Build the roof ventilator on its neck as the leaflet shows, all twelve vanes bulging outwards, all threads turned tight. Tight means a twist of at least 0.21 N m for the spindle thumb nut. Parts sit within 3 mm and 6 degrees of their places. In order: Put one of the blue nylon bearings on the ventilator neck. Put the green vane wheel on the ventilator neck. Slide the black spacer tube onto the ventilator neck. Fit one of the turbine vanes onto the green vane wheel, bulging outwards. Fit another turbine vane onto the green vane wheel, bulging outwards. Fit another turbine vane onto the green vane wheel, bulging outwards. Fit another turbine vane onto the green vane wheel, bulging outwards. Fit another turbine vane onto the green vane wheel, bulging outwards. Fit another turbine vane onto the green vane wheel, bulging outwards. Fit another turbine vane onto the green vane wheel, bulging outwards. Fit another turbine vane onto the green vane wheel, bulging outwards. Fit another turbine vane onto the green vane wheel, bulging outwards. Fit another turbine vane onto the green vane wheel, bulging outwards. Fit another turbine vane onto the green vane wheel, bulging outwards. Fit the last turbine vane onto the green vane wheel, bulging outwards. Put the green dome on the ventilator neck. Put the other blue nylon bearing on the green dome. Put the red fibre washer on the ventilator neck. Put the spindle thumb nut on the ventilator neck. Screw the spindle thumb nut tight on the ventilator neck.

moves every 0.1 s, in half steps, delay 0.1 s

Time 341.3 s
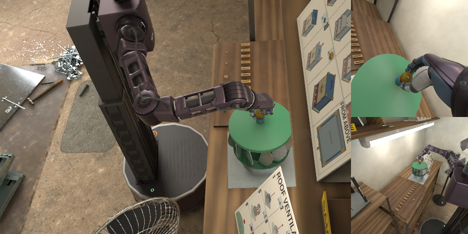C551 R524774459499600501587500549026t513519605i520558605m506558605r492534555l482533550e441743452

Ri500496500m500498500
R499500503500500500500t500506499i499500500
Rt501518496i499496499m499494498r500500498l500500498
Rt502528491i498491497m499489495
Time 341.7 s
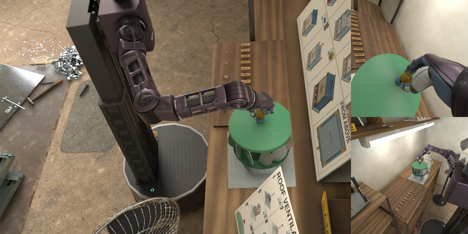C551 R525774459499600500586501550024t513519604i520555605m506556605r492534555l482533550e441741452

Rt503530488i498487495m499486493r500500497l501500498
Ri498486495m499485493l501501498
Rr500500498
Rr500500498l500500498
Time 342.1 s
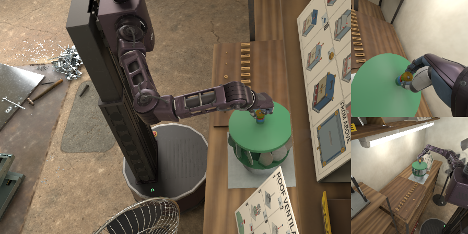C551 R524774459499600500586500551020t514522604i520555605m505555605r492534553l483533548e441741452

R501498502500504500500t502529489r500500498l500500498
R503498501503514501500
R503498501505524502500r500500498l500500498
R502498499508532503500
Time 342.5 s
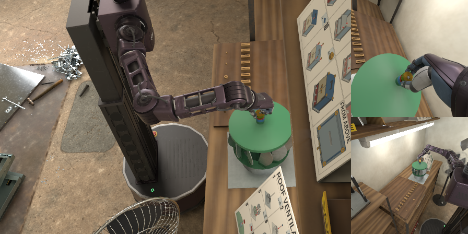C551 R524774459499600501588500548020t514522604i520555605m504555605r492534550l482533545e441741452

R502500499507530502500
Rt501529488r499501499l500501499
R501498502
R501498502500502500500
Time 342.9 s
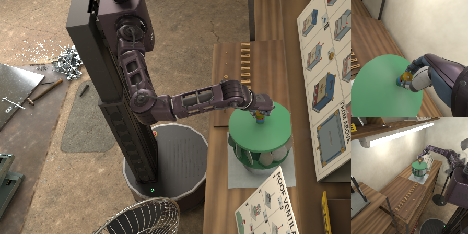C551 R524774459498600505595500532020t514522604i520555605m504555605r492534549l482534544e439741452

hold
Rr500501499l500501499
hold
R502498499503508501500
R502498499504516500500
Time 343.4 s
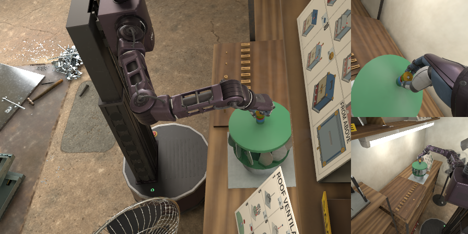C551 R524774459498600505595500531020t513522604i520555605m504555605r491535547l482535543e438741452

R502500499503516501500
hold
R501498502500504500500
hold
